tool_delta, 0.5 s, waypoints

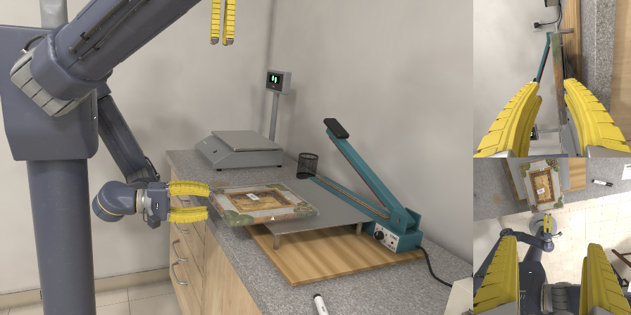R -38 -18 807, 0 100 0, 9 0 -100, 110. L -51 382 832, 99 0 17, -1 100 0, 43. Camera 479, 2 29 96, 100 -7 0

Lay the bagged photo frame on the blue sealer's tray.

R500500500 L491482545494494499499
